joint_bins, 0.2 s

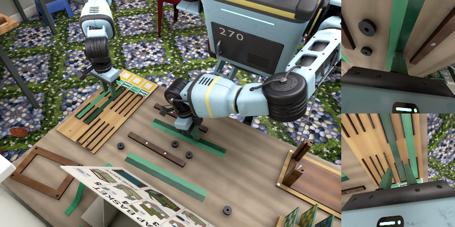R joints 106 73 -97 111 81 -75 41, 437 -397 59, 1 0 -100, -4 -100 0, 32. L joints 110 -4 -112 83 86 -91 4, 413 -6 16, -2 39 -92, -100 -7 0, 0. Torso joints 404. Base. Camera 881 183 758, -53 -34 -78, -54 84 0

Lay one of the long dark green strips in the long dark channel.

125 119 132 155 120 121 171 75 128 132 128 133 128 128 132 1 128 128 128 128
